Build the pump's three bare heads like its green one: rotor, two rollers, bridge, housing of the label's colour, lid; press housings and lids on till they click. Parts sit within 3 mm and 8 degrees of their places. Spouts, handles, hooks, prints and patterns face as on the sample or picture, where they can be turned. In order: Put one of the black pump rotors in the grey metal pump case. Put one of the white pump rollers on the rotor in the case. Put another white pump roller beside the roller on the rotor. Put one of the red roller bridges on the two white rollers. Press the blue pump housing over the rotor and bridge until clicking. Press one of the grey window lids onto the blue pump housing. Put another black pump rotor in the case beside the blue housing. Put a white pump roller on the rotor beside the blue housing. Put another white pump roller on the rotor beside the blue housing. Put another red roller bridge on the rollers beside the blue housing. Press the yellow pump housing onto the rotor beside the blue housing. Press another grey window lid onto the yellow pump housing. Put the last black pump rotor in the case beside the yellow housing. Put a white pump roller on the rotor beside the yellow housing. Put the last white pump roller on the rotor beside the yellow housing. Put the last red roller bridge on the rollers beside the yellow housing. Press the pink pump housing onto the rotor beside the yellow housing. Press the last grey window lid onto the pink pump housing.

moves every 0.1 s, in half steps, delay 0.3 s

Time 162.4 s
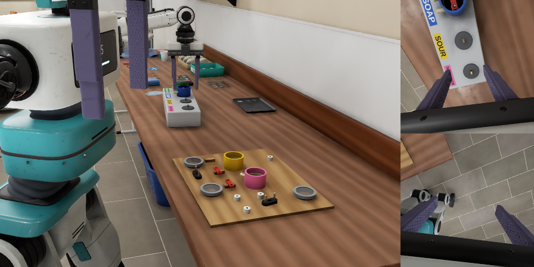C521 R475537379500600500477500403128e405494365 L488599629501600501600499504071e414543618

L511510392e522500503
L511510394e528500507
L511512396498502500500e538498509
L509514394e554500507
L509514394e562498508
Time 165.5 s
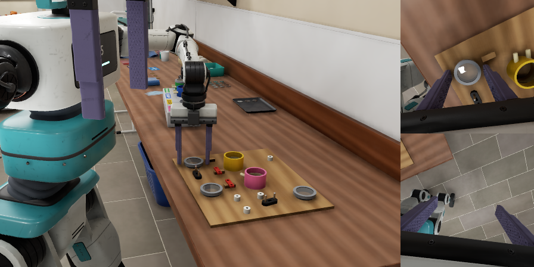C521 R475537379500600500477500403128e405494365 L497628531500600500600500500071e483549604

L500500500500500500460
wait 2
L500500500500500500460
L500500500500500500490
L500500500500500500490
L500500500500500500490
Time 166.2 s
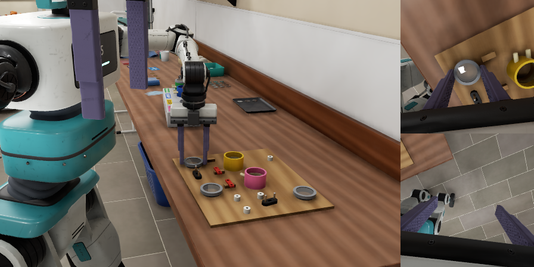C521 R475537379500600500477500403128e405494365 L497628531500600500600500500056e482549604

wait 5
L502486500
L500470502
L498446510
L499428524
L493434554
L490450584500498502500
L490466600
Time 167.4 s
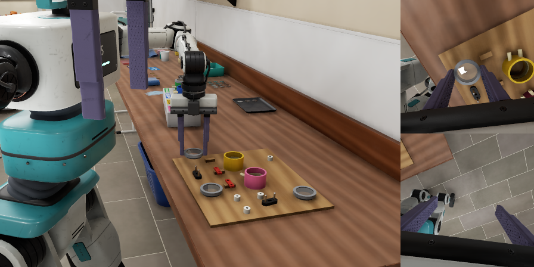C521 R475537379500600500477500403128e405494365 L497617533501600500600499500056e479545607

L489476604502496500500
L489478606502496500500
L491478606e388502519
L491478606502496500500e398506509
L489480604e410506500
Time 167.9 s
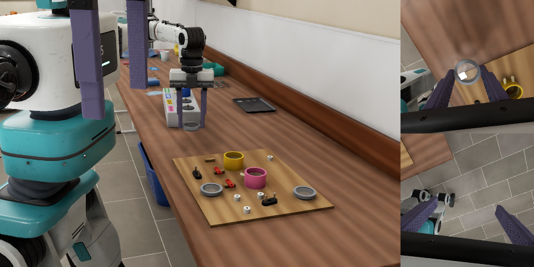C521 R475537379500600500477500403128e405494365 L494607560500600499600500503056e447541620

L489480604502498500500e420506494
L491482606502496500500e438508492
L491484606
L489484608502498500500
L489484608502496500500
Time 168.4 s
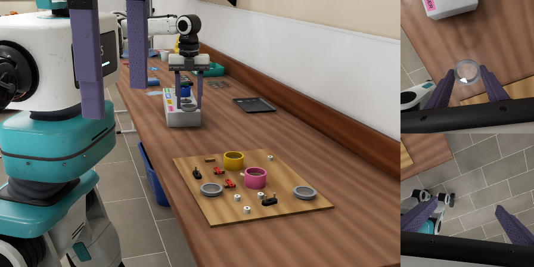C521 R475536379500600500477500403128e405493365 L491601589500600499600500506056e423543620

L491486606e480502494
L491490606502498500500e494502498
L491492608502496500500e496500498
L491490608502496500500e506498502
L493492606e512494504
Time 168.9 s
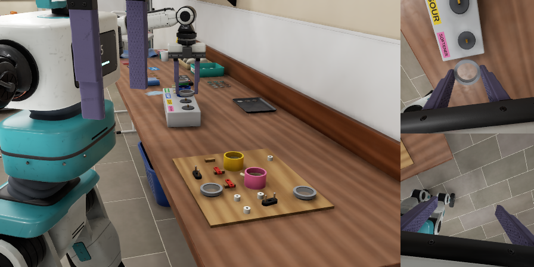C521 R475537379500600500477500403128e405494365 L488597619500600499600500508056e414543618

L493494606502498500500e520494506
L493494608502496500500e528494507
L491496608e538494509
L493496608504498500500
L494502600
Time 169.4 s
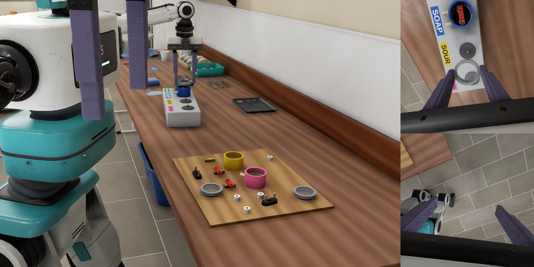C521 R475537379500600500477500403128e405494365 L486595649500600498599500512056e419542619

L494512584
L497522552
L503524522
L506516506
hold
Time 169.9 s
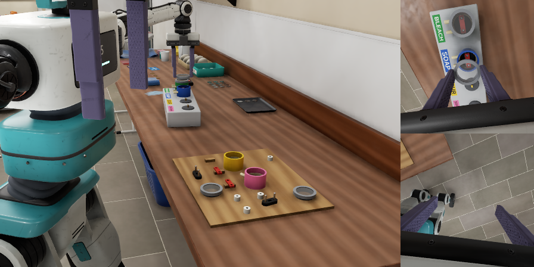C521 R475536379500600500477500403128e405494365 L483597673500600498599500513056e431540621

hold
hold
hold
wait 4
L502512500
L502524500
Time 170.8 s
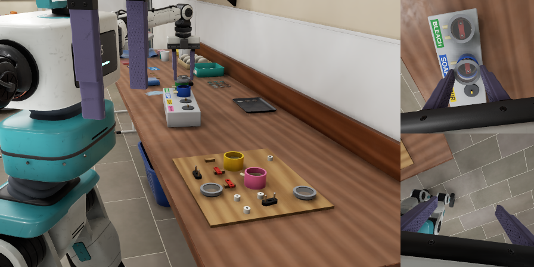C521 R475537379500600500477500403128e405493365 L484599674500600500599500513056e431541621

L500528500
L500528500
L500524498
L500522500
L500522500
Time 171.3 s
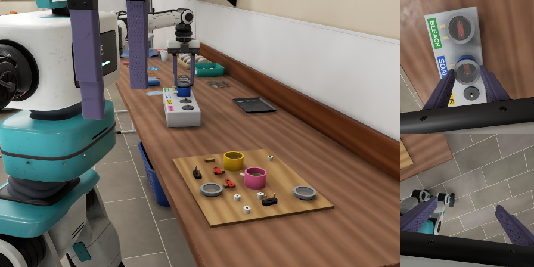C521 R475536379500600500477500403128e405493365 L484605674500600499599500513056e431542621

L500526500
L500528500
L500526500
L500514500
L500502500
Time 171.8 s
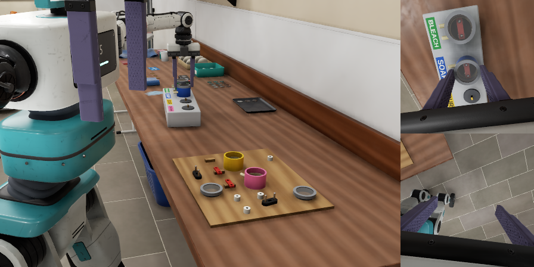C521 R474537378500600501477501403128e405493365 L484606674501600501599499513056e431542621

L500498500
hold
hold
L502498500500500500510
hold
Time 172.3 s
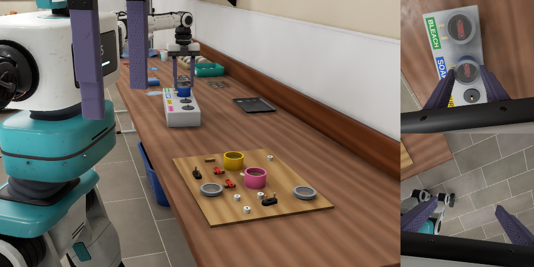C521 R475536379500600500477500403128e405494365 L484606674500600500599500513056e430542620

hold
hold
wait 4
L500488498
L500474492500500500464
L505468468
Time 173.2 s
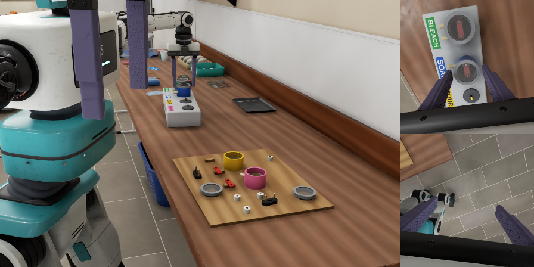C521 R475536379500600500477500403128e405493365 L484606674500600500599500513066e431542621

L515470440
L520482415498498502500e466506497
L524494399498496502500e470510497
L527500395498496500500e474506497
L525500393e482504494
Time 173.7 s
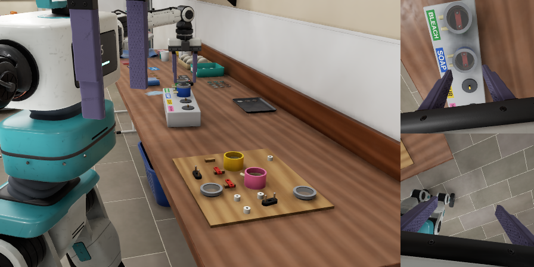C521 R475536379500600500477500403128e405493365 L486599664500600501599500513049e424541620

L525500391498496500500e492504498
L525502391e500504500
L523504393496496500500e508502502
L521504393496496500500e512502502
L519506391498496500500e518500504
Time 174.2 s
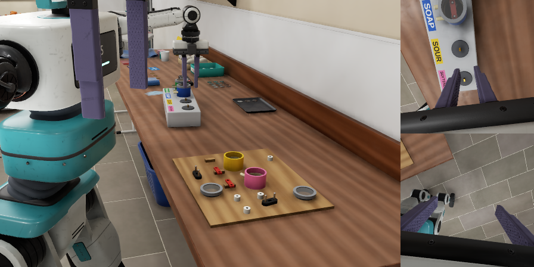C521 R475536379500600500477500403128e405494365 L493599635500600501599500516030e420542619

L517506392498496500500e524500503
L513508392e528498505
L511510392498498500500e538500503
L507510392498496500500e546498505
L505510392498496500500e554496503
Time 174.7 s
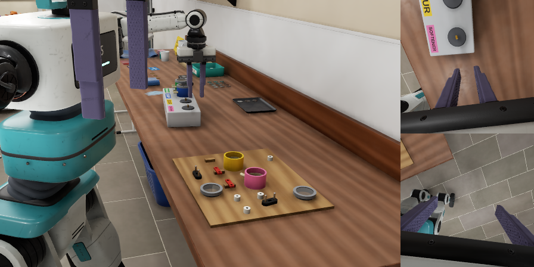C521 R475536379500600500477500403128e405493365 L498600602500600501598499520030e426542620

L503514392498496500500e562498500
L503514392498496500500
L501514394498496500500
L501514394498496500500
L501514392498496500500
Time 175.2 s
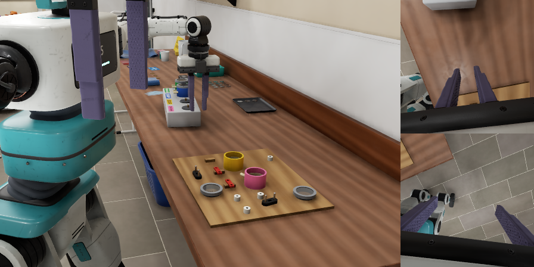C521 R475537379500600500477500403128e405494365 L499603575500600501597499523030e442542620

L501514392498496500500
L501514394498496500500e611500455
L501514394498496500500e611498441
L501514392e606502429
L499514394498498500500e598508420
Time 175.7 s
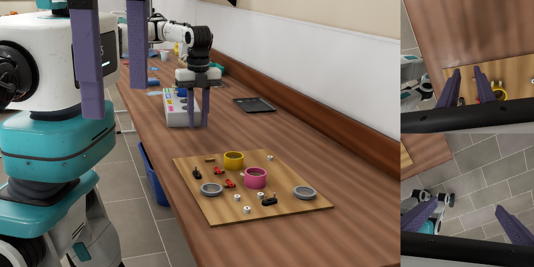C521 R475536379500600500477500403128e405493365 L499607545500600501596500527030e471542611

L502520404498498500500e582510422
L502528420
L501530452
L500526482
L500516496
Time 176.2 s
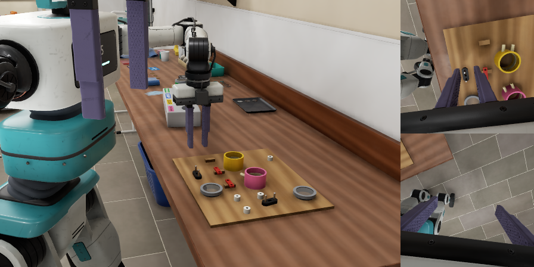C521 R475537379500600500477500403128e405494365 L500612517500600500596500529030e497544590

hold
hold
hold
L500512500
L500528500
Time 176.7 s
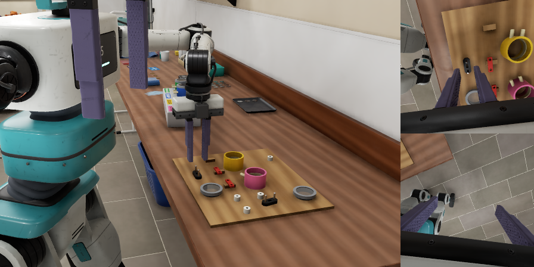C521 R475537379500600500477500403128e405494365 L500617513500600500596500529030e498546588

L500542500
L500550500
L500542502
L500526500
L500512500
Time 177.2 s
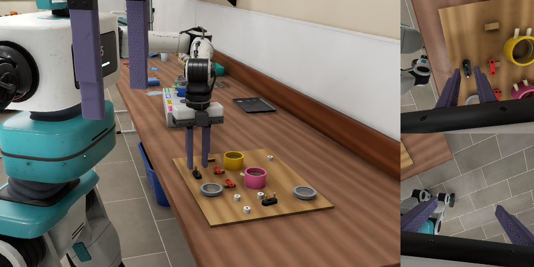C521 R475537379500600500477500403128e405494365 L500626513500600500596500529030e498550587

hold
hold
L500500500500500500470
hold
hold
hold
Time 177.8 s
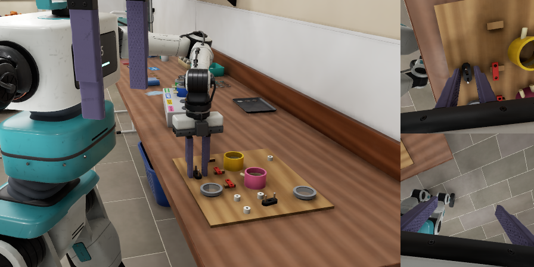C521 R475537379500600500477500403128e405494365 L500629513500600500596500529030e498552587

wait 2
L500488500
L500470502
L500446510
L501430522e487462520
L501436554e461464549
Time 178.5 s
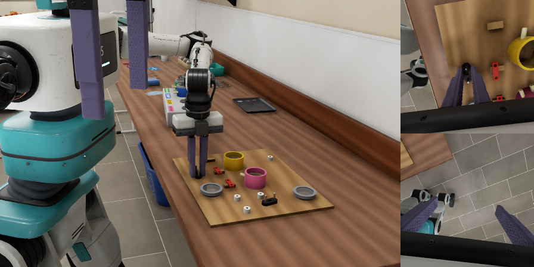C521 R475537379500600500477500403128e405494365 L500627513500600500596500529017e498551588

L504452582500502502500e434472574
L504470600
L505480604502504500500
L503484604
L505484606502504500500
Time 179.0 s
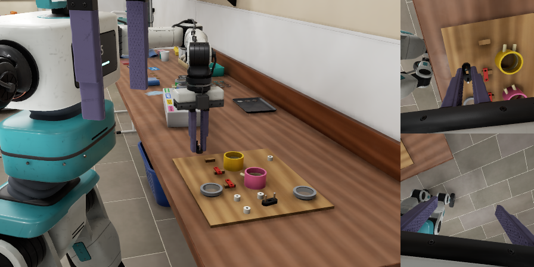C521 R475537379500600500477500403128e405493365 L500612527500600499596500528017e483543604

L505484606502504500500
L505484604502504500500
L505484604502504500500
L503484606500504500500
L501482606500504500500e424504512
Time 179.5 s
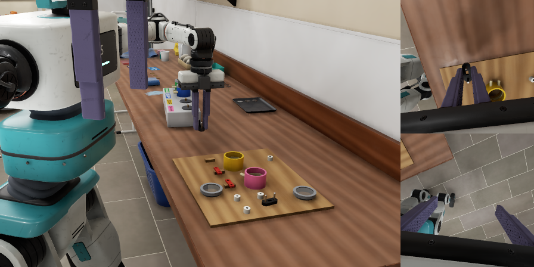C521 R475536379500600500477500403128e405494365 L502607556500600499597500524017e455541618

L499482606502504500500e436508508
L495484604502504500500e444506499
L491484602502506500500e448502499
L485484602e450504497
L477486603502504500500e452504495
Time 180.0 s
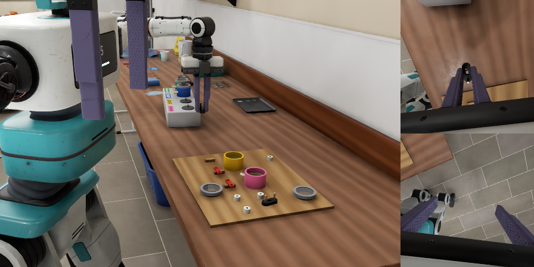C521 R475537379500600500477500403128e405494365 L502602585500600499598500521017e434542621

L473490603502504500500e456502495
L473494603502504500500e466500495
L473496603502504500500e474502495
L473498603502504500500e482500496
L472498601502504500500e490496498
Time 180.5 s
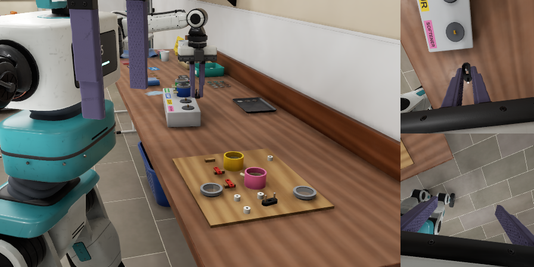C521 R475537379500600500477500403128e405494365 L496599614500600499599500517017e421543619

L472500601502504500500e494500498
L476508593
L480516579
L489522548
L496526518
